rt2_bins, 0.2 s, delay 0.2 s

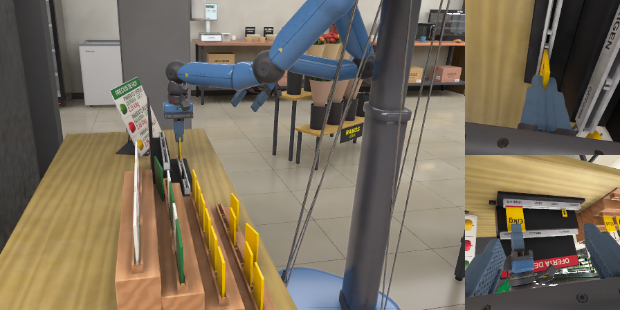R 345 -105 1058, 55 51 -66, -66 75 2, 94. L 569 -26 956, 0 0 -100, 98 20 0, 3. Base. Camera 401 1322 1383, -1 -94 -34, -100 1 2

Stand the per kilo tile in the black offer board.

0 128 128 128 128 128 128 0 128 128 124 129 129 128 254 128 128 128
